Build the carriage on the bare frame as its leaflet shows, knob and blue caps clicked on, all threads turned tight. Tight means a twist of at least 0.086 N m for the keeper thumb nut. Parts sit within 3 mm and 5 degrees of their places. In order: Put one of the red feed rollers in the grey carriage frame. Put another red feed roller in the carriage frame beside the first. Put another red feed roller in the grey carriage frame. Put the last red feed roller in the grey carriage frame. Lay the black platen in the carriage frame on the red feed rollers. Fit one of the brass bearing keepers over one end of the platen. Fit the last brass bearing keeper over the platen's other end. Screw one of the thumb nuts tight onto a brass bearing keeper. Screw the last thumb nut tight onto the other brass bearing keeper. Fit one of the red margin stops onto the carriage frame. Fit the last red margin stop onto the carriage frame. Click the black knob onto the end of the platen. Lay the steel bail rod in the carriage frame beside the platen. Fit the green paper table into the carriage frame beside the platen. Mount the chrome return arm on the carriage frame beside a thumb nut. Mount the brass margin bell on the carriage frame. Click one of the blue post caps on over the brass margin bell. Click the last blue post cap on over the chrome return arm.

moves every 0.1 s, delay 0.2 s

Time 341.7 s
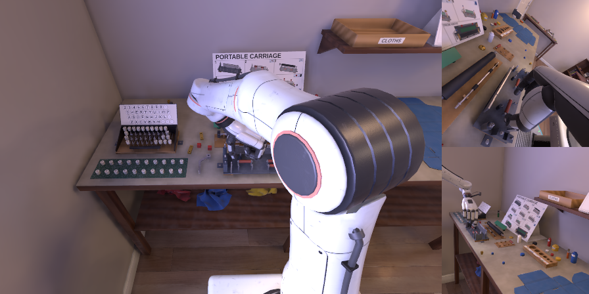C545 R524637380500600501600500503040t521524676i522608678m509562604r486558592l469556583e529534285

R509483505m500500501
R519470511i500501500
R531475520
R541489527
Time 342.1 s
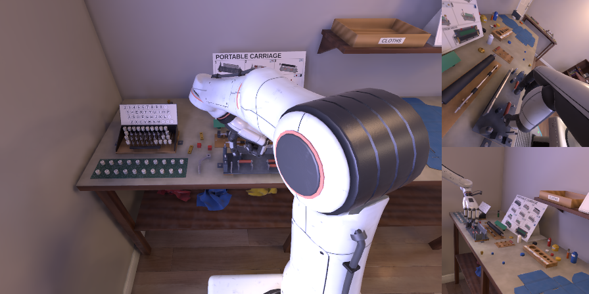C545 R527632382500600501600500503042t522523676i521610678m509562605r486557594l470556584e530534285

R546498531
R546499530
R546499530501501500500
R546500531
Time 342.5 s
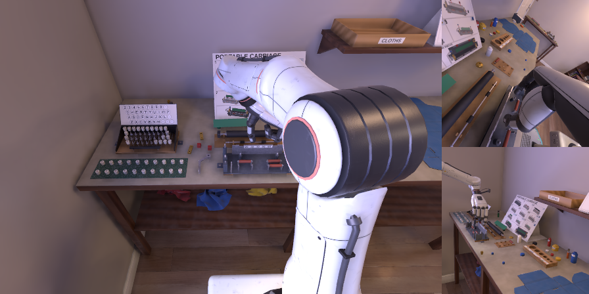C545 R544628394499600500600501503042t522523676i521610678m509562605r486557594l470556584e533535289

R546500530
R546499530
R545499530
R546500531
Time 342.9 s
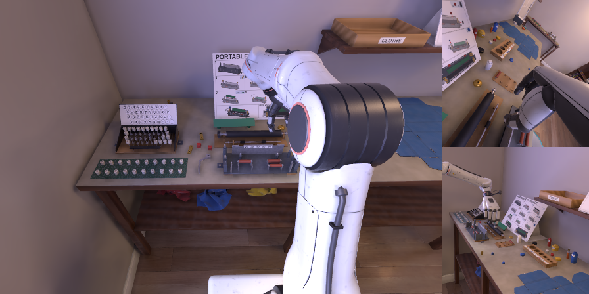C545 R564628407499600500600501502042t522523676i521610678m509562605r486557594l470556584e537539299

R545500531
R544502530
R537511524
R529522519
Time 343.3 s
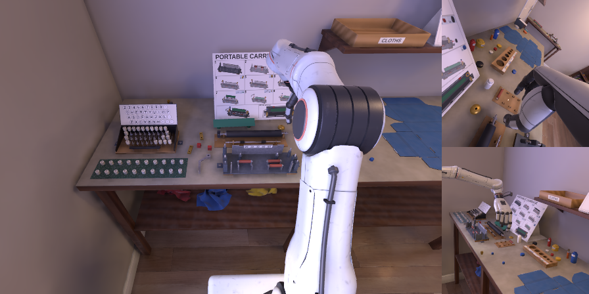C545 R583628421499600500600501502042t522523676i521610678m509562605r486557594l470556584e543546311

R516529511
R506530504
R500519500
hold
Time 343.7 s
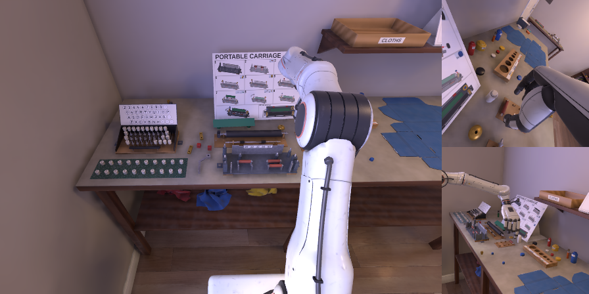C545 R594638428499600500600501502042t522523676i521610678m509562605r486557594l470556584e548554320

hold
hold
hold
hold
R499500499
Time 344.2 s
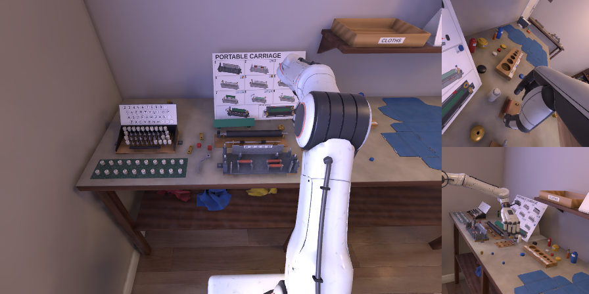C545 R594641428500600501600500502042t522523676i521610678m509562605r486557594l470556584e548555321

R498499499
hold
hold
hold
R501510499
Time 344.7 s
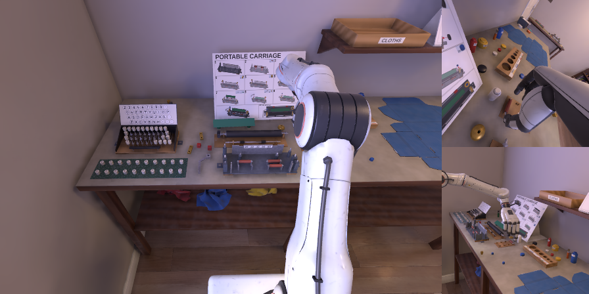C545 R593641428500600501600500502042t522523676i521610678m509562605r486557594l470556584e548555321

R501520499
R500520499
R500512500
R500505499
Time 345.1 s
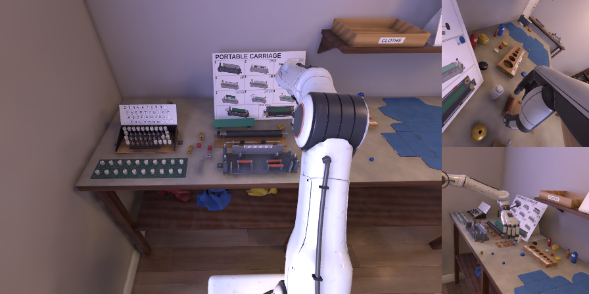C545 R594647428499600501600501502042t522523676i521610678m509562605r486557594l470556584e548556322

hold
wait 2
Rt500506500i500496500
hold
Rt500506500i500496500
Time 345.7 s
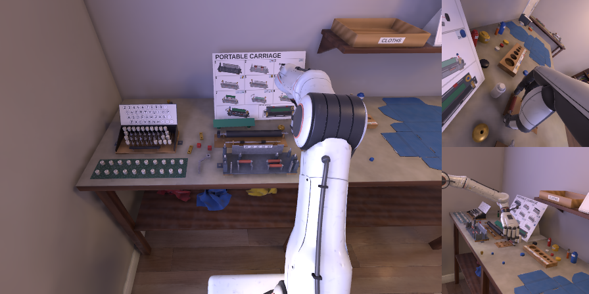C545 R594649428500600501600500502042t522523676i521610678m509562605r486557594l470556584e548556323

Rt500504500i500496500
Rt500504500i500496500
Rt500501500i500499500
Rt500501500i500499500m500500498r500501498l500500498
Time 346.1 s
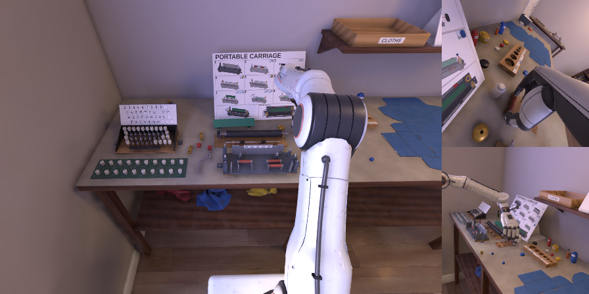C545 R594649428500600501600500502035t522528676i521606678m509562605r486557594l470556584e548556323

Rt500502500i500497500m500500497r500501497l500500497
Rm500500496r500501496
Rt500503500l500500498
hold
